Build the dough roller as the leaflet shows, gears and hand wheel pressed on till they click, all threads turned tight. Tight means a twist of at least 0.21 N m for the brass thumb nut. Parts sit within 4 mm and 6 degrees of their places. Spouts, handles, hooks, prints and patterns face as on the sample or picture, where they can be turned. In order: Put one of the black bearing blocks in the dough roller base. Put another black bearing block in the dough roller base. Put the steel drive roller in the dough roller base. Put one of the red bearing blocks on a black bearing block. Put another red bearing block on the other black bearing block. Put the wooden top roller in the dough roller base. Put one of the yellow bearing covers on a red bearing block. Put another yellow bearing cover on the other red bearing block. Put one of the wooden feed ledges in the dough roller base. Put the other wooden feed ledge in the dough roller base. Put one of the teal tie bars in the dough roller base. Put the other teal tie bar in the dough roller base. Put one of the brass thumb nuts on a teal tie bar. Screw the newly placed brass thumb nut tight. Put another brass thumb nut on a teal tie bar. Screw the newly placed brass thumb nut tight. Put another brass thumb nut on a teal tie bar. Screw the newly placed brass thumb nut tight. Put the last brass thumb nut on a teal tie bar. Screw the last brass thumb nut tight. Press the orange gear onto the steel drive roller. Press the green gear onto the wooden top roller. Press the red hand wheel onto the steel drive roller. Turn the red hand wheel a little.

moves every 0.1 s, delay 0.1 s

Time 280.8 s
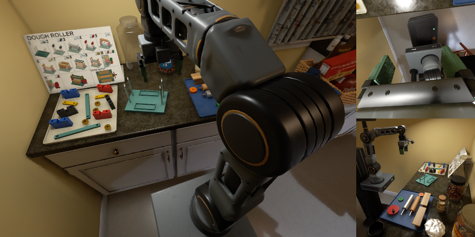C551 R487570351500600500595500532094e527535278

hold
B497500505
B489500516
B479499533
R500499497 B470499549
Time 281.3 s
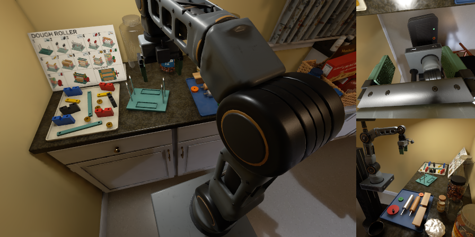C551 R487571351500600500595500532094e527535278

B462498560
B456497566
B454497571
R500499499 B454497569
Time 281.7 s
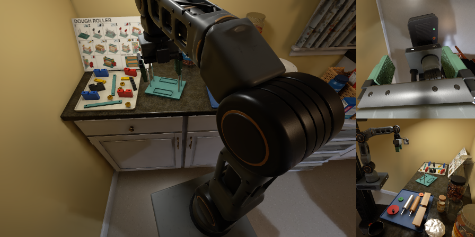C551 R487570351500600500595500532094e527535281

B457497565
B463498557
B470498545
B479499530
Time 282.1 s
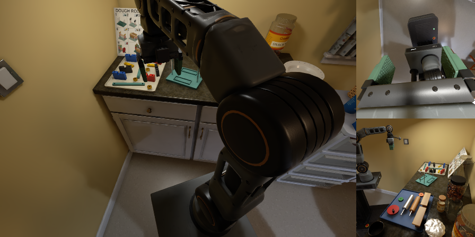C551 R487570351500600501595500532094e527535280

B490499514
R501501502 B502500508
B514500518
B526500536
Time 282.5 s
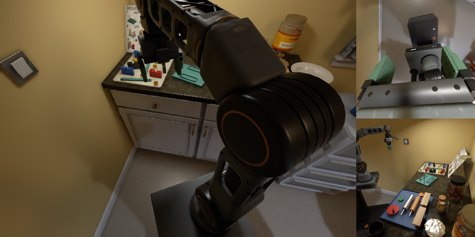C551 R487570351500600501595500532094e527535278

R498500501 B536501553
B544503566
B549503572
B551503572
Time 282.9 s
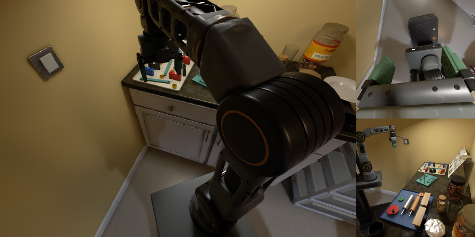C551 R487570351500600500595500532094e528535276

B550503569
B545503564
B537502552
B527502538
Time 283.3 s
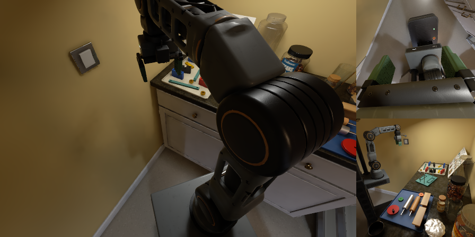C551 R487571351500600500595500532094e528535276

B516501521
hold
R502500499
hold
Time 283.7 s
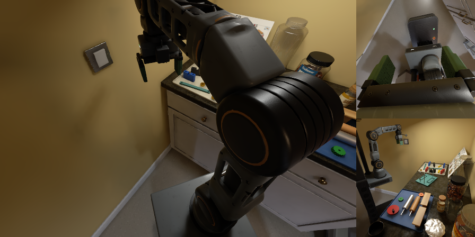C551 R487570351500600500595500532094e527535278

hold
hold
hold
hold
B502500496
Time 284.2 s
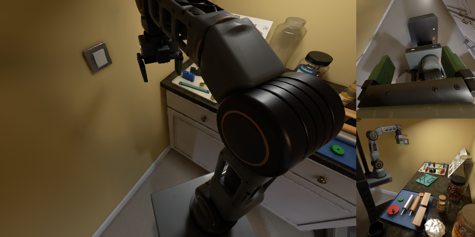C551 R487571351500600500595500532094e527535278

B505500487
B509500475
B513500464
R501500501 B517499455
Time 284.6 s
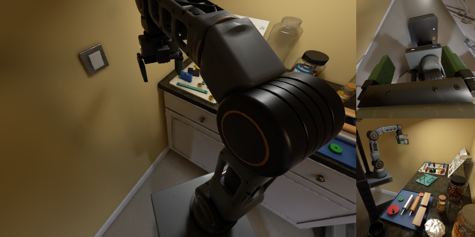C551 R487571351500600501595500532094e527535278

B520499446
B523499439
B525498433
B528498426
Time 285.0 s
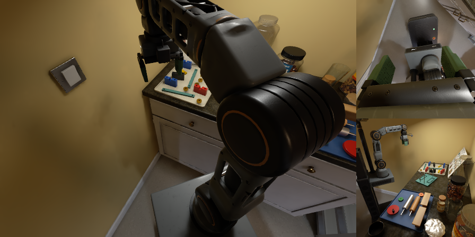C551 R487571351500600500595500532094e527535278

R501500501 B529498422
B531497420
B531497417
B531497418
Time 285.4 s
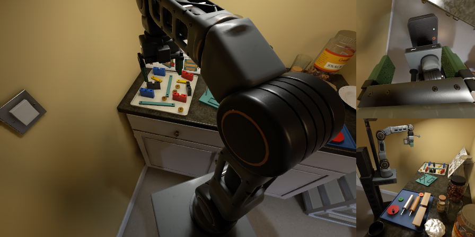C551 R488570351500600500595500532094e527535278

B531497421
B530497423
B528498427
B526498433
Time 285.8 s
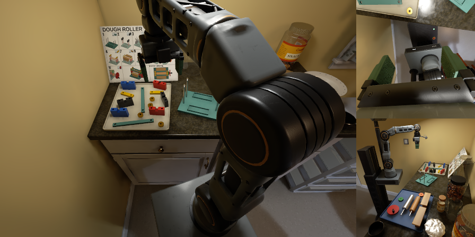C551 R488571351500600500595500532094e527535278

B524498439
B522498445
R500500500 B518498454
B514499464
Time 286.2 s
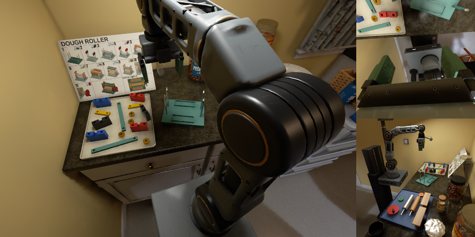C551 R488571351500600500595500532094e527535278

B510499473
R499500499 B507499482
R499500499
hold
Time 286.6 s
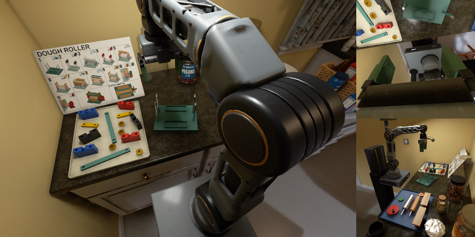C551 R487571351500600500595500532094e527535278

hold
hold
hold
R497504501501502500495 B500500500
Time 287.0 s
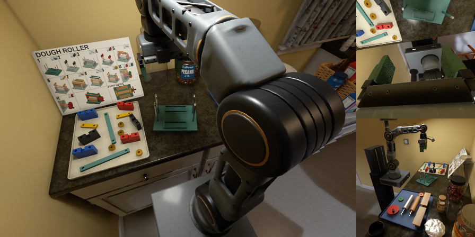C551 R487571351500600500595500532094e527535278

R494508501502505501500
R489515503503509501500
R486521504504513501500
R482526505505515501500
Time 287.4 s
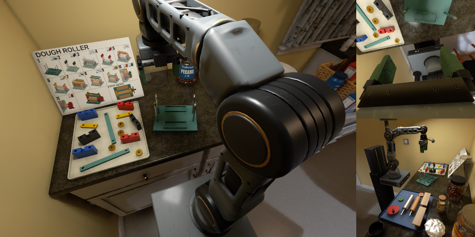C551 R485574352499600503597500525089e527535278

R480529505506517500500
R479530505507518500500
R479530505507518500500
R480530505507518500500
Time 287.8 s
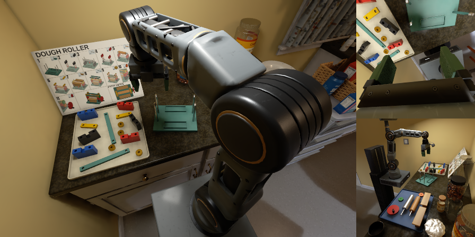C551 R476586354501599512600499500089e525536280

R480530506507518499500
R480530506506518499500
R480531505506518499500
R480530505506518498500
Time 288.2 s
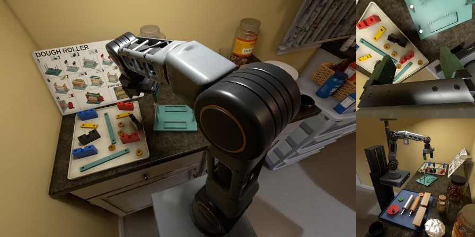C551 R467599356506598520596499473089e520537284

R480530505506518497500
R480530505506519497500
R481530505506518497500
R481529504506518496500
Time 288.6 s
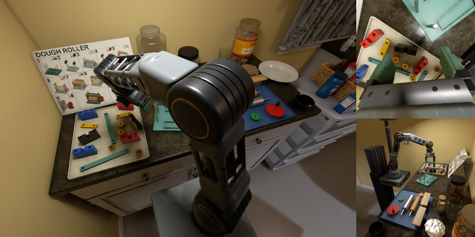C551 R459613359517595526585499448089e510540292

R482529504505518496500
R483528504505516497500
R486525503504513497500
R491520502502508498500
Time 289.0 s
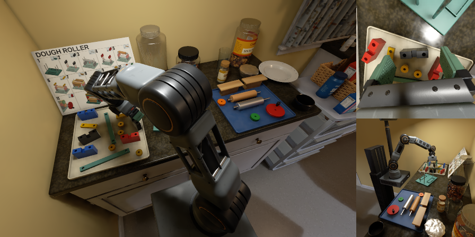C551 R451625361529592527569500427089e497547299

R496516501501504499500
R500509500
hold
R500500500
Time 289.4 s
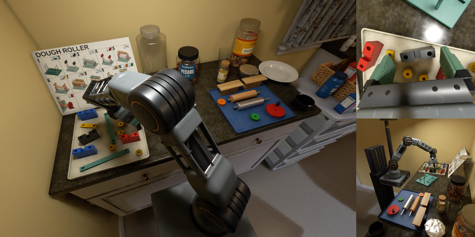C551 R448632361534590527562500422089e492551302

hold
R500501500
R500505499
R501510498
R501516498
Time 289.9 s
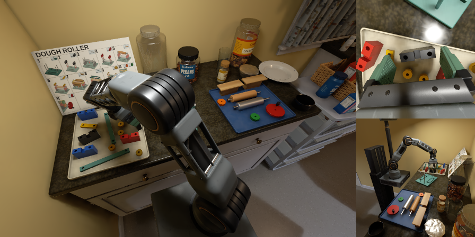C551 R448633361533590527563500422089e492551302

R500519499
R500517499
R500513500
R500506500
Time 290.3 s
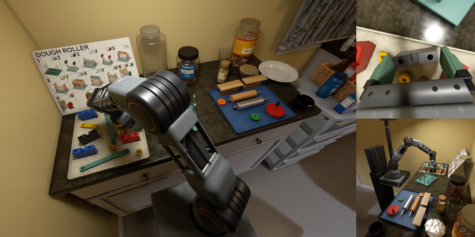C551 R448640360533590527563500422089e490553303

hold
hold
R501500500500500500460
R501500500500500500460
R500500500500500500460
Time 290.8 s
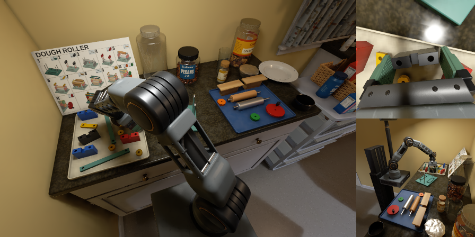C551 R449642360533590527563500422088e490553304

R500500500500500500460
R500500500500500500460
R500500500500500500490
R500500500500500500490
R500500500500500500490
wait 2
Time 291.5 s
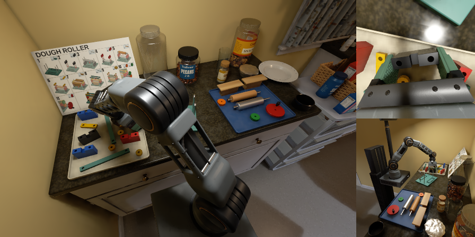C551 R448642360533590527563500422076e490553304

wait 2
R500492500
R500483501
R503471502500503500500
R507462503500506500500
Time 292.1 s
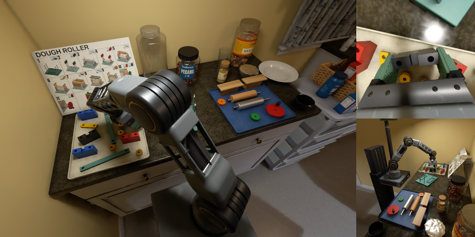C551 R449637361533590527562500422076e491552303

R512454505500509500500
R517452507500512500500
R521457509500516500500
R523465509500518499500
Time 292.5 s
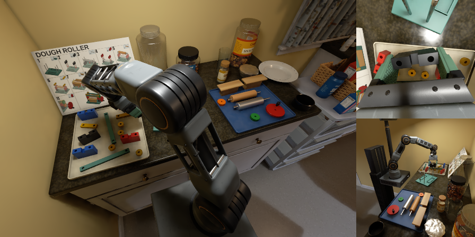C551 R456616363537591520547500411076e498547301

R524474510500518499500
R525480510500518500500
R525483510500518500500
R524484510500518499500
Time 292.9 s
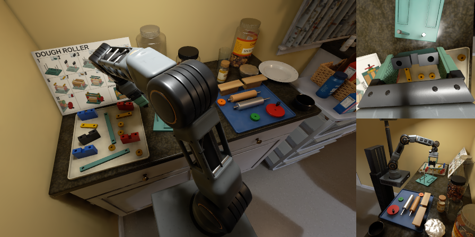C551 R465607367541591510524500403076e502546302

R521487509500517499500
R518492508500514500500
R511501504500508500500
R505509502500504500500
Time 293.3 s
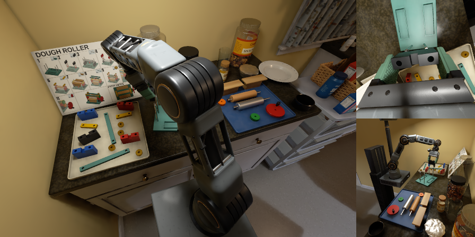C551 R474602371542591501501500400076e504546305

R501509500
hold
hold
hold
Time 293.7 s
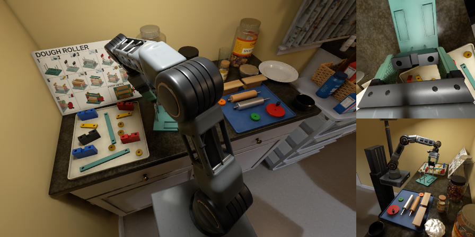C551 R474605371542591500499500400076e505547305

hold
R500502500
R500504500
R500505500
R500505500
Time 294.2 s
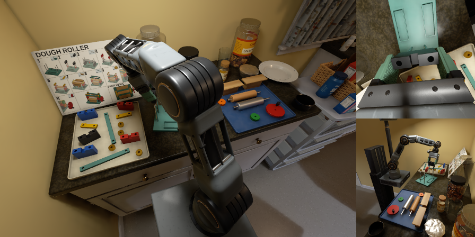C551 R474606371542591500500500400076e504547306

R500505500
R500505500
R500505500
R500506500
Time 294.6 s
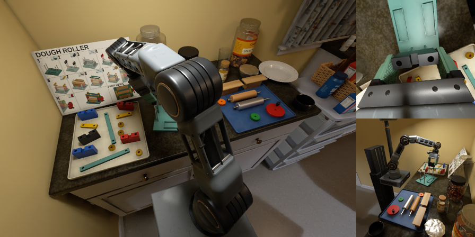C551 R474608371543590500500500400076e504547306

R500505500
R500505500
R500505500
R500504500
